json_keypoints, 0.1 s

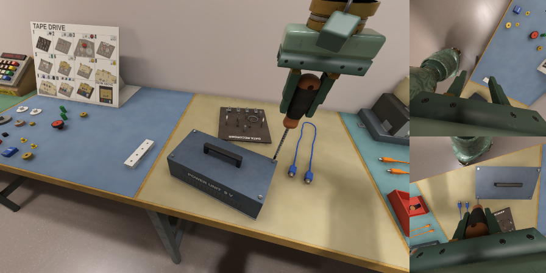R 467 -164 1079, 0 1 -100, 27 96 1, 32. L 439 361 1123, -1 -1 -100, 100 0 -1, 50. Base. Head 0 43. Camera 205 0 1253, 73 0 -68, 0 -100 0
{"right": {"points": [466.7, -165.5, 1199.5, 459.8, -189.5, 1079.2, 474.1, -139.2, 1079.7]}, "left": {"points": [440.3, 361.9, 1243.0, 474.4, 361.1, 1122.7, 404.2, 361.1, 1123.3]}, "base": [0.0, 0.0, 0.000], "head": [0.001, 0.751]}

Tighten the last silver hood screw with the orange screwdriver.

{"right": {"points": [466.4, -165.4, 1197.9, 463.8, -173.8, 1077.9, 469.4, -154.6, 1078.0]}, "left": {"points": [440.3, 362.2, 1242.9, 474.4, 361.4, 1122.6, 404.1, 361.4, 1123.2]}}
